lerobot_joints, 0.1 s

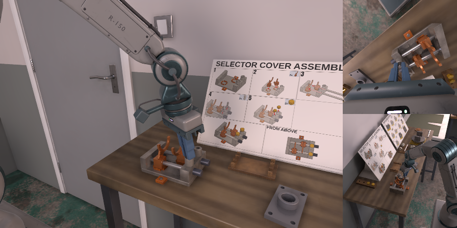R joints -9 17 -47 123 23 36 -21, 430 -229 82, 17 -10 -98, 53 85 0, 8. Torso joints 472. Base. Camera -18 -437 373, 82 46 -35, 47 -88 -5
{"j1.pos": -9.3, "j2.pos": 17.4, "j3.pos": -46.9, "j4.pos": 123.1, "j5.pos": 23.1, "j6.pos": 35.5, "j7.pos": -20.7, "grip.pos": 8, "t1.pos": 472.0, "forward.pos": 0.0, "left.pos": 0.0, "turn_left.pos": 0.0}

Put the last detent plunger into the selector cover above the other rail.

{"j1.pos": -9.5, "j2.pos": 17.3, "j3.pos": -47.0, "j4.pos": 123.0, "j5.pos": 22.9, "j6.pos": 35.6, "j7.pos": -20.5, "grip.pos": 18, "t1.pos": 472.0, "forward.pos": 0.1, "left.pos": 0.0, "turn_left.pos": 0.0}
